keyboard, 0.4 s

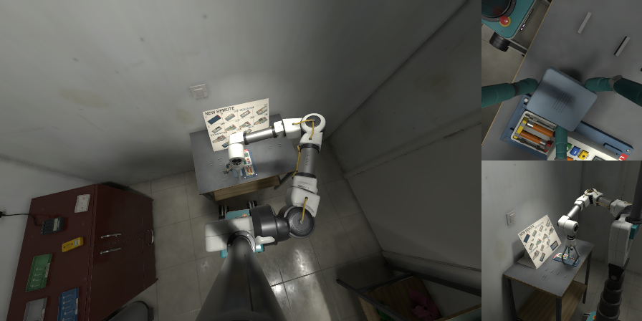R -25 1004 308, -1 100 0, -24 0 97, 64, tips 0 -38 200, 33 19 200, -34 19 200. Base. Camera 1067, 0 93 36, 100 0 0

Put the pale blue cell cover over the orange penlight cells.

> d55 f6 w14 q1 x15
